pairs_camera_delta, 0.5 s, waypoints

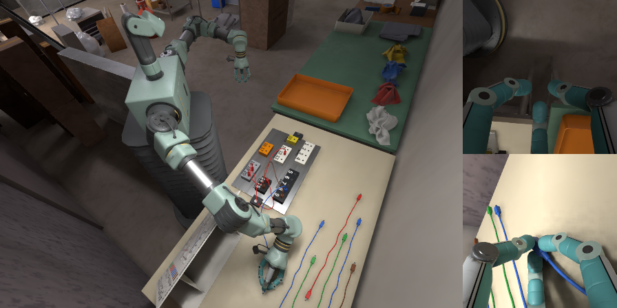R 129 494 782, -37 93 2, 34 12 93, 10, tips 0 -16 147, 11 1 143, -12 0 144. L 69 -474 1310, 10 62 78, 0 -78 62, 23, tips 0 20 147, 17 -10 146, -17 -10 146. Base. Camera 947, -10 -59 -80

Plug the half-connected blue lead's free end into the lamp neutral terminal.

R: position x=+3 y=-12 z=-8 rotation rx=-0.4 ry=+0.2 rz=-0.1 grip=-10 thumb thumb_x=+0 thumb_y=+0 thumb_z=+0 index index_x=-15 index_y=-2 index_z=-7 middle middle_x=+16 middle_y=-1 middle_z=-8 | L: position x=+0 y=+0 z=+0 rotation rx=-0.1 ry=+0.0 rz=+0.0 grip=-1 thumb thumb_x=+0 thumb_y=+0 thumb_z=+0 index index_x=+0 index_y=+0 index_z=+0 middle middle_x=+0 middle_y=+0 middle_z=+0 | base forward=+0 left=+0 turn_left=+0.0
